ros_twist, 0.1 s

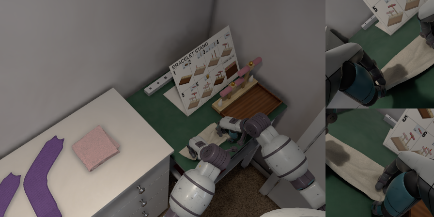R 671 -205 21, -2 -2 -100, 89 45 -3, 28, tips 21 34 153, 30 81 154, 6 82 154. L 594 -31 59, 0 1 -100, -96 -27 0, 0, tips 23 -49 151, 30 -68 153, 6 -66 152. Base. Camera 52 279 1364, 53 -14 -83, -26 -97 0

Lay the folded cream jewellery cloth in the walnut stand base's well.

right_twist: {linear: {x: 0.023, y: 0.004, z: 0.009}, angular: {x: 0.00, y: 0.00, z: 0.00}}
right_gripper: {position: 0.029}
right_thumb: {thumb_x: 0.000, thumb_y: 0.000, thumb_z: 0.000}
right_index: {index_x: 0.008, index_y: 0.012, index_z: 0.008}
right_middle: {middle_x: 0.000, middle_y: 0.000, middle_z: 0.000}
left_twist: {linear: {x: 0.000, y: 0.000, z: 0.000}, angular: {x: 0.00, y: 0.00, z: 0.00}}
left_gripper: {position: 0.000}
left_thumb: {thumb_x: 0.000, thumb_y: 0.000, thumb_z: 0.000}
left_index: {index_x: 0.000, index_y: 0.000, index_z: 0.000}
left_middle: {middle_x: 0.000, middle_y: 0.000, middle_z: 0.000}
cmd_vel: {linear: {x: 0.000, y: 0.000}, angular: {z: 0.00}}
